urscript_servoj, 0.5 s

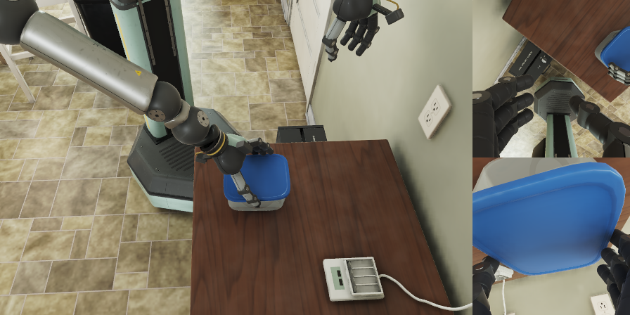R joints 87 38 -120 86 -19 4 6, 655 -113 87, 35 51 -78, -72 68 13, 120, tips 0 -71 145, 23 71 145, 0 66 147, -23 63 147. L joints 119 14 -122 74 -75 34 -124, 625 128 325, 0 0 -100, 0 -100 0, 40, tips 0 30 145, 23 -28 147, 0 -28 147, -23 -28 147. Torso joints 761. Camera 1020 -442 813, -48 35 -80, 59 81 0
servoj([1.5138, 0.6615, -2.0972, 1.5041, -0.3400, 0.0654, 0.1063]) # right
rq_move(12) # right
set_thumb([0.000, -0.071, 0.145]) # right
set_index([0.023, 0.071, 0.145]) # right
set_middle([0.000, 0.066, 0.147]) # right
set_ring([-0.023, 0.063, 0.147]) # right
servoj([2.0810, 0.2409, -2.1302, 1.2862, -1.3060, 0.5886, -2.1579]) # left
rq_move(173) # left
set_thumb([0.000, 0.030, 0.145]) # left
set_index([0.023, -0.028, 0.147]) # left
set_middle([0.000, -0.028, 0.147]) # left
set_ring([-0.023, -0.028, 0.147]) # left
set_torso([0.761])

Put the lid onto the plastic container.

servoj([1.5067, 0.6472, -2.1077, 1.5176, -0.3375, 0.0021, 0.0903]) # right
rq_move(42) # right
set_thumb([0.000, -0.067, 0.146]) # right
set_index([0.023, 0.062, 0.148]) # right
servoj([2.0805, 0.2399, -2.1307, 1.2845, -1.3060, 0.5894, -2.1588]) # left
rq_move(172) # left
set_thumb([0.000, 0.031, 0.145]) # left
set_index([0.023, -0.029, 0.147]) # left
set_middle([0.000, -0.029, 0.147]) # left
set_ring([-0.023, -0.029, 0.147]) # left
